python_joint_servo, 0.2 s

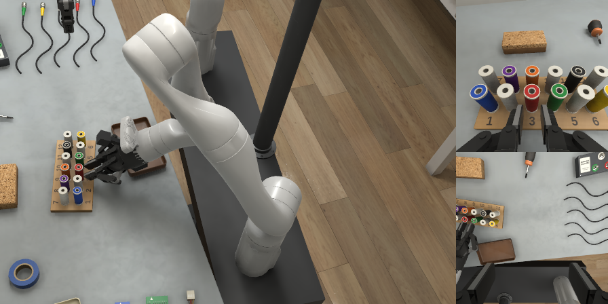R joints -4 16 -40 76 10 91 146, 430 -163 328, 0 0 -100, 0 -100 0, 85. L joints 36 42 -36 144 118 71 14, 411 80 60, 77 -12 -63, -15 -99 0, 22. Camera 443 842 1240, -25 -52 -81, -96 24 14
right.servo_j([-0.073, 0.284, -0.691, 1.332, 0.179, 1.587, 2.547])
right.gripper.move(0.085)
left.servo_j([0.622, 0.734, -0.631, 2.515, 2.060, 1.246, 0.236])
left.gripper.move(0.022)

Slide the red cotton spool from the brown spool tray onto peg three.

left.servo_j([0.617, 0.649, -0.721, 2.531, 1.943, 1.232, 0.289])
left.gripper.move(0.062)
